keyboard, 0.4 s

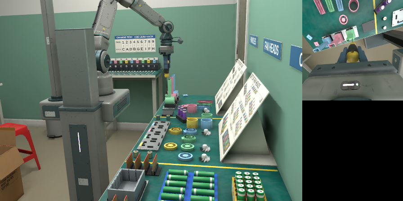R 86 226 1707, 0 100 -1, -41 -1 -91, 31. Base. Camera 1285, -1 24 97, 100 4 0

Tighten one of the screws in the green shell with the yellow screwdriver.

> a3 s3 e45 x31
